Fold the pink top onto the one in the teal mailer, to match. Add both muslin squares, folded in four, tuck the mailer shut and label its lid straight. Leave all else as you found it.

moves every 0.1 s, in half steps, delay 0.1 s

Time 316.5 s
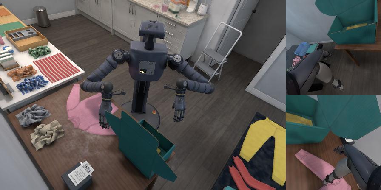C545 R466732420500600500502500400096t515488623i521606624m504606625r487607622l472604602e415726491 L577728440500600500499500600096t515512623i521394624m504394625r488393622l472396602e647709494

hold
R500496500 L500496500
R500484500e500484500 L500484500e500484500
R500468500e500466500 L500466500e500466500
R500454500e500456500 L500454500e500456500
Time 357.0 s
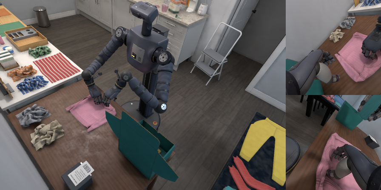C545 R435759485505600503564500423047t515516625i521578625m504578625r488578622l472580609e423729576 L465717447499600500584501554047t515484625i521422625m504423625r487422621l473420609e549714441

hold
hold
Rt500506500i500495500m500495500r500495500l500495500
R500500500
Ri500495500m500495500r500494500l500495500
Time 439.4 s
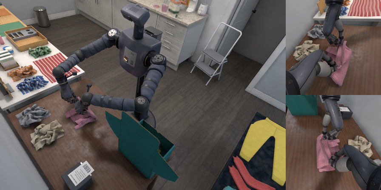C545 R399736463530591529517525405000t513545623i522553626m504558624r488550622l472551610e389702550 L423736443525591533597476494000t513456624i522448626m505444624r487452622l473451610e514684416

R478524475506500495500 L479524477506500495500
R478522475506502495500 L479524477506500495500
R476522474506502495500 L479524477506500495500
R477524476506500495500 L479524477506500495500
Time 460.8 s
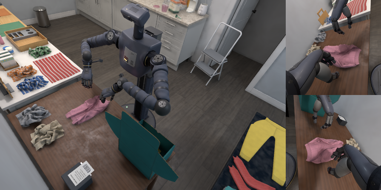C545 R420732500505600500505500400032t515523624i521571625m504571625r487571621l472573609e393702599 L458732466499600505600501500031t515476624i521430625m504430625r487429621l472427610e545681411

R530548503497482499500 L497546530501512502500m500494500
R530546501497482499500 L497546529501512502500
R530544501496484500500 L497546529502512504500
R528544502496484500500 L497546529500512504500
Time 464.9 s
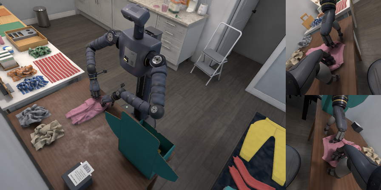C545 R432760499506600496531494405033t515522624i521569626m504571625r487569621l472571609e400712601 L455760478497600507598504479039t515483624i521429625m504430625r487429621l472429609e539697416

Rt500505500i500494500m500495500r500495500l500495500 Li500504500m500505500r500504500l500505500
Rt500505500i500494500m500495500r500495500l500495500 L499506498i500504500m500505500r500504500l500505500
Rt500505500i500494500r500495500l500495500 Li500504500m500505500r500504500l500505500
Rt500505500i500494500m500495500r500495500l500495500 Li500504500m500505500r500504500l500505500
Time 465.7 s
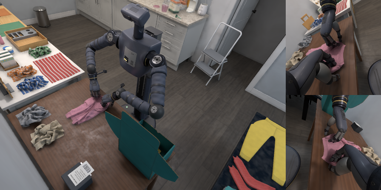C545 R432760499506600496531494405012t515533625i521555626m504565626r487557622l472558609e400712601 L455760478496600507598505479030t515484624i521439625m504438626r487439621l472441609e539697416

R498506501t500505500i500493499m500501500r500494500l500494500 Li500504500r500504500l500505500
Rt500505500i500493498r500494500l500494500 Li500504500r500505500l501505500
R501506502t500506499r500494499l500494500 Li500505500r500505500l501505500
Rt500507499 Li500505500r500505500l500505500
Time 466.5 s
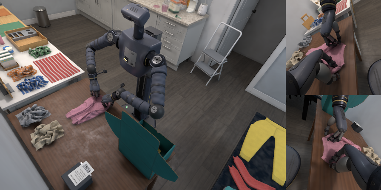C545 R432760499506600496531494405005t515539625i521552626m504566625r487549621l472550610e400712601 L455760478496600507598505479025t514482624i521448626m504436625r487449622l472451609e539697416

Rt506542475i497474487m501488496 Lt501484498i499506497m500503499r500498500l500496500
Rt507537477 Lt503470493i499511495m500507498
R501506502t508530481i498479489 Lt505457484i498516491m500511496r500497500
Lt505463483i498518491m500512496r500501500l500501500
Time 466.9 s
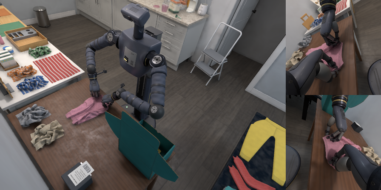C545 R432760499506600496531494405000t512551621i521546624m504562624r487551621l473554610e400712601 L455760478496600507598505479004t515467622i522454624m504442623r487450621l472447609e539698416

L499506498i496521489m500509497r500502500l500503500
Rl500499500 Lt505466483i497523488m500507498r500503500l500504500
Rt509530480 L501508497t506465482m501508498
L502508499t506464481m501508498
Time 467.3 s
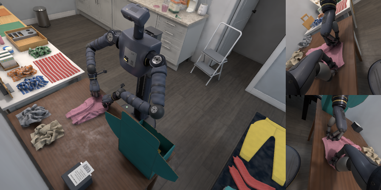C545 R432760499506600496531494405000t512551621i521546624m504563624r487552621l473553610e401712601 L455760478496600507598505479000t515465623i521452625m504448622r487452621l472451609e539698416

Lt506463481m501508497
R500506500 L499508498i497524487m500508497
hold
R501506497 L499508498t506463480m500509496
Lt506462480
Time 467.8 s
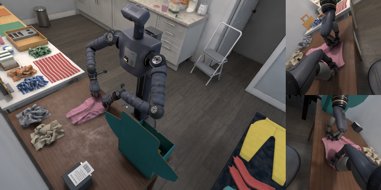C545 R432760499506600496531494405000t512551621i521546624m504562624r487552621l473553610e401712601 L455760478496600507598505479000t515465623i521452625m505449623r487453621l472451609e539698416

L497508499
R499504498
R501504497
L497508499
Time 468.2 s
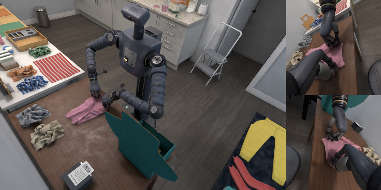C545 R432760499506600496531494405000t512551621i521546624m504562624r487552621l473553610e401713600 L454760478496600507598505479000t515465623i521452625m505449623r488453621l472451609e539698416

hold
R501506497 L497508499
hold
L497506499
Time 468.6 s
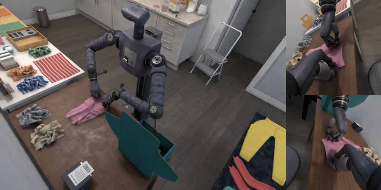C545 R432760498506600496531494405000t512551621i521546624m504562624r487552621l473553610e401713600 L454760478496600507598505479000t515465623i521452625m505449623r488453621l472451609e538698416

R501504497
L497508499
R501506497 L497508499
L497506499
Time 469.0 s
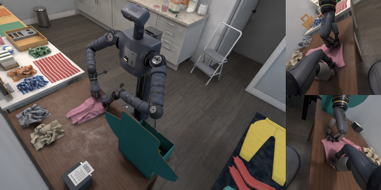C545 R433760498506600496531494405000t512551621i521546624m504562624r487552621l473553610e401713599 L453760479496600507598505479000t515465623i521452625m505449623r488454621l472451609e538698417

hold
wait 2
R499498498 L499500498499498498500
R497490499503502501500 L501492497
R496484497503504501500m500490497 L501484497499496498500
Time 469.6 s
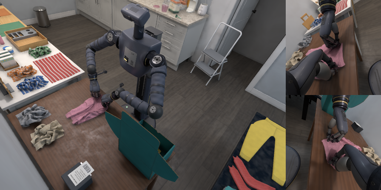C545 R432759498506600497530495405000t512551620i521546624m504563624r487552621l473553610e400713599 L453760478497600506598504480000t515464623i521451625m505449624r487453621l472451609e537698416

R499482498502504499500r500499500 L501480497
R499482498502502499500 L501480497500498500500
R497482499503502501500t509529481 L501484497499498498500
L499490498499498498500
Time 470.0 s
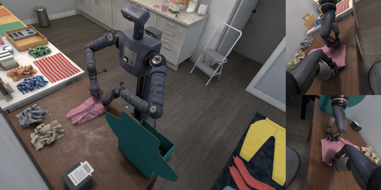C545 R432755498506600498528497404000t511552620i521546624m503563625r487551621l473553610e399713598 L453756478498600506598503482000t515464623i521451625m505449624r487453621l472451609e537696416

R500496500
hold
hold
R493482490504502498500 L493482490501498497500
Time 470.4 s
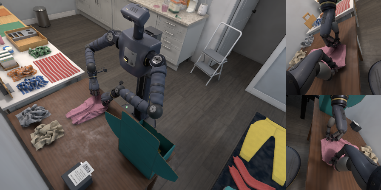C545 R432755498506600499528497404000t511552620i521546624m503563625r487551621l473553610e399713598 L453755478498600505598503483000t515464623i521451625m505449624r487453621l472451609e537696416

R484464481505504497500 L484462481502496495500
R478456475508506498500 L479454477504496494500
R478458475508506498500 L479456477504496491500
R481462476507502496500 L481464476505496493500
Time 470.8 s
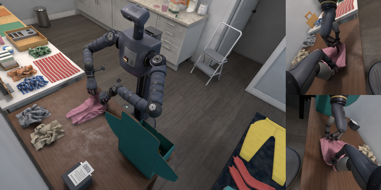C545 R428746493507600503524501403000t511552620i521545624m503563625r487551621l473553610e396712590 L450746473503600508599499485000t515464623i521451625m505449624r487453621l472451609e534689413

R479470477506500495500 L479470477504498496500
R478474475506500495500 L478474475504500496500e487468493
R478476475506500495500 L477474476506500495500
R478474475504500496500 L478474475506500495500
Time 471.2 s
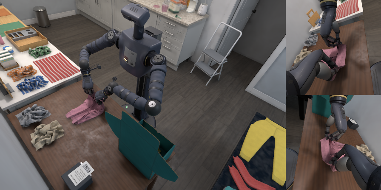C545 R423740488512599508524505403000t511552620i521545624m503563625r487551621l473553610e393711582 L445740468506599512599495486000t515464623i521451625m505449624r487453621l472451609e531683412

R478476475504500496500 L478476475506500495500
R475480472506500495500 L475480472506500495500
R473486469508500494500 L471484470508500494500
R471488470508500494500 L471488470508500494500
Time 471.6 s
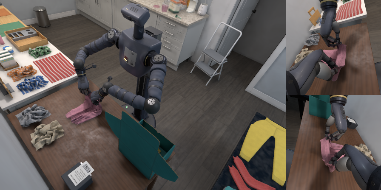C545 R419736483515598512524508403000t511552620i521545624m503563625r487551621l473553610e391710576 L441736463510598516599492486000t515464623i521451625m505449624r487453621l472451609e529679411

R471488470507500492500 L473490469508500494500
R473488469507500492500 L473488469507500492500
R473490469508500494500 L472488467507500492500
R472498467508500494500 L472498467508500494500
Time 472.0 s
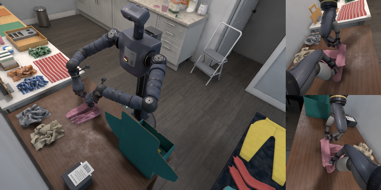C545 R412733476521596519525513404000t511552620i521545624m503563625r487551621l473553610e390708565 L434733456516596523598487485000t515464623i521451625m505449624r487453621l472451609e524678412

R470506468510500493500 L472506467508500494500e476502505
R470510468510500493500 L470510468509500491500e472504507
R470510468507502492500 L470510468509500491500e469506509
R470510468507502492500 L471510470510500493500e470510511
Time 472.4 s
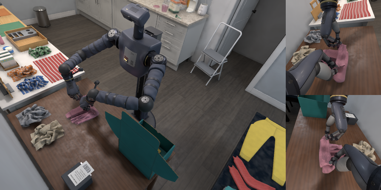C545 R406735469527593525526518405000t511553620i521545624m503563625r487551621l473553610e390706556 L428735449522593529597482484000t515464623i521451625m505449624r487453621l472451609e518679413

R472510467508500494500 L473512469507500492500e466510513
R476514470508500494500 L474516471507500492500e467512514
R476520474508500494500 L475520472508500494500e465514515
R477524476508500494500 L478524473508500494500
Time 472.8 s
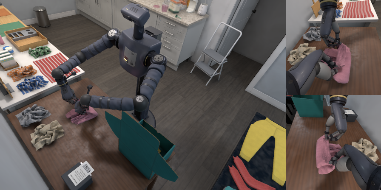C545 R400738463532589531527522406000t511553620i521545624m503563625r487551621l473553610e391704546 L422738443527589535596478482000t515464623i521451625m505449624r487453621l472451609e511681416

R478524475508500494500 L478524475507500492500
R478522473508500494500 L476524474505500493500
R476524474508500494500 L476524474506500495500
R479530477508500494500 L479530477508500494500
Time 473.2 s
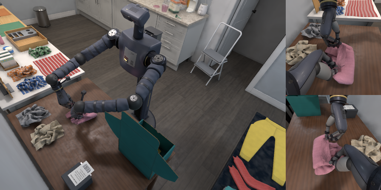C545 R395743457537585536528527408000t511553620i521545624m503563625r487551621l473553610e394702536 L417743437532586540595474481000t515464623i521451625m505449624r487453621l472451609e502685421

R484538481508500494500 L484538481507500492500
R484540481508500494500 L485540483507498492500
R485536483508500494500 L485536483508498494500
R491522491 L492522488504500496500
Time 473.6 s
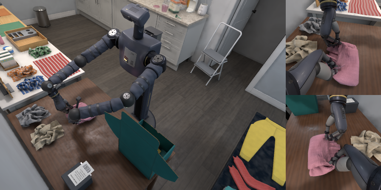C545 R392750454542581541530530410000t511553620i521545624m503563625r487551621l473553610e397699527 L414750434536582545593470480000t515464623i521451625m505449624r487453621l472451609e494688428

L498508496
hold
hold
hold
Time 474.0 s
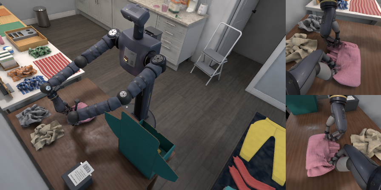C545 R392752453542580542530531410000t511553620i521545624m503563625r487551621l473553610e400696522 L413752433538581546593469479000t515464623i521451625m505449624r487453621l472451609e489689432

R496508497t508526484i498483491m501490496r500501501l499501500 L496506496t505464481i497522488m500508496r500499501l500499500
R495514494t506508495i499497498m501496498r500508501l499507500 L495512494t503479491i499506497m500498499r499491501l497492501
R496510496t504482503i501517502m501505500r500518501l499516500 L496510497t501503500i500486501m499486501r499483501l498483501
Rt504471505i501524502m501509501r500521500l500518500 Lt500515502i500478500m500484501r500481500l500477500
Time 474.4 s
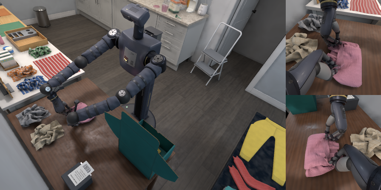C545 R391754452542580542530531410000t511552620i520547624m503563625r487555622l472557610e401696520 L413754432538581546593469479000t515463623i521449625m504446624r487448622l471447610e487689434

R498500501498500501500t505466505i501522502m500510501r501514499l500512500 L499500498t500520502i499478499m500482501r501482500l502483499
Rt502479502i500516500m500506500l501508499 Lt500515502m500490501r501490499
R498500501t500493500m500502500 L499498498498500501500t500505500i500495500r500495499l501496499
Rr500501500
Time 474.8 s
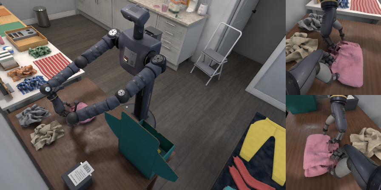C545 R390754453542581541530531410037t515521624i521571625m504573625r488573621l472574609e401695520 L412754432537581545593469479038t515480624i520427625m504427625r487428621l472426609e486689435

R500498500498500501500i500501500l500501500 Lt500499500i501501501r500499500
R497496499497500504500m500499500 L501496497499500503500i500501500
R494482501494504510500 L502480495489496505500
R493462504490508516500 L505464493482492509500
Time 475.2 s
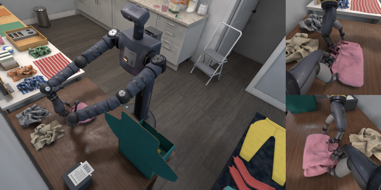C545 R390752452539583539528530409037t515521624i521572625m504573625r488573621l472575609e399697523 L412752431535583543594470481037t515479624i521428625m504427625r487427621l472425609e490688431

R493452508488512520500 L509452491479488511500e568466439
R493450508486514521500 L510450493478486513500
R495460516487518518500 L518460495479482513500
R497472529488522515500 L531474500483476511500
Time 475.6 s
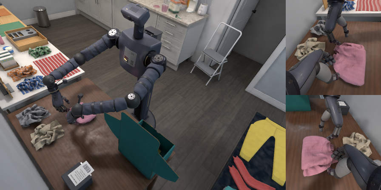C545 R387743454530592527514524404037t515521624i521572625m504572625r488573621l472575609e392701538 L414743429523592532597477496037t515479624i521428625m504427625r487427621l472425609e505681419

R500480536488526515500e476516586 L541480502485474510500
R503480537488528515500 L542478503487474509500
R504480538488528513500 L543480505487472509500
R501480538488528513500 L540480504485472510500
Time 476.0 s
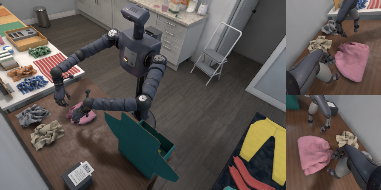C545 R387739460524596514494516401037t515521624i521572625m504572625r488573621l472575609e389703552 L422739429512596525597484515037t515479624i521428625m504427625r487427621l472425609e517677413

R501482538488526513500 L540482504485472510500e549474486
R501482538489526514500 L540482504487472509500e548476489
R501482538489528514500 L541482502487472509500e546490493
R502482535488528513500 L539482503485474510500e538500496
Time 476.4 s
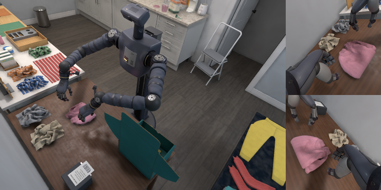C545 R387735469514599500470504405037t515521624i521572625m504572625r488573621l472575609e388705570 L431735429499599514592495539037t515479624i521428625m504427625r487427621l472425609e531671410

R503488523493518508500 L526486503489482505500e521500498
R500494509 L509494500496492502500
hold
hold
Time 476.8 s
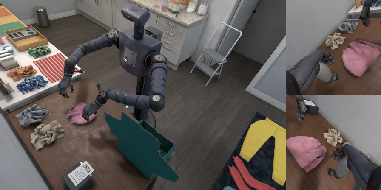C545 R387733472510599496462500407037t515521624i521572625m504572625r488573621l472575609e388705575 L435733429495599509588500547037t515479624i521428625m504427625r487427621l472425609e534671409

hold
hold
R503500501 L501500502
R503500501 L501500502
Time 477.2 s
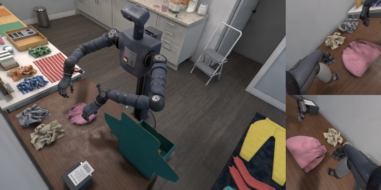C545 R387733472510599496462500407037t515521624i521572625m504572625r488573621l472575609e388705575 L435733429495599509588500547037t515479624i521428625m504427625r487427621l472425609e534671409

hold
hold
R502518504498510496500t500497500i500503500m500503500r500503500l500503500 L507520501504492503500t500502500i500497500m500498500r500497500l500497500
R503538505496518496500t500490500i500510500m500511500r500510500l501508500 L511538504506482504500t500507500i500492500m500492500r500492500l500492500
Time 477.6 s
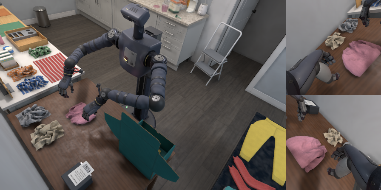C545 R387735472511599495460500408037t515521624i521573625m504573625r488574621l472576609e388706575 L435735429494599510587500549037t515479624i521427625m504427625r487426621l472425609e535672409

R503548505495520494500i500510500m500510500 L513548503507478505500t500507500
R503546505495522491500t500493500 L511546504507478505500m500495500
R504546507495522491500l499504500 L513548503507480505500
R504546504496520493500l499503500 L511546504507480505500e505528506
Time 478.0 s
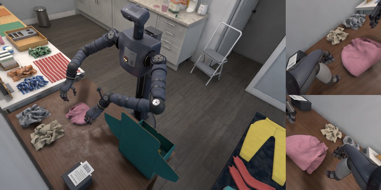C545 R388745473516598490446500416057t515511624i521583625m504583625r488583621l473583609e392711579 L437745430489598514578500562051t515486624i521420625m504420625r487419621l472417609e537680411

R505546502498516496500 L505546506504484504500
R508548498500510500500 L498548510501490502500
R509548495500508500500 L495550512500494500500
R509544495500506500500 L495544512500494500500
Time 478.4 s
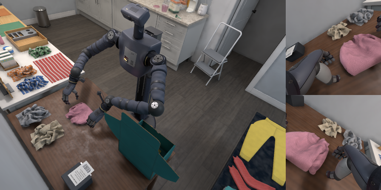C545 R390755473516598487438500422057t515511624i521583625m504583625r488583621l472585609e397716579 L437755432485598515572500569051t515486624i521420625m504420625r487419621l472417609e535687412

R510528493 L492526511
R512508489 L488508513
R512500489 L488500511
R514500488 L488500511
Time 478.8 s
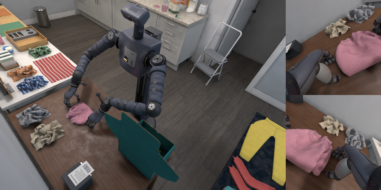C545 R392759471516598487437500422057t515511624i521583625m504583625r488583621l472585609e398719577 L435759434485598515571500570051t515486624i521420625m504420625r487419621l472417609e532690414

R514498488 L488500511
R512498489 L487500513
R512500489 L487498513
R514500488 L488498511
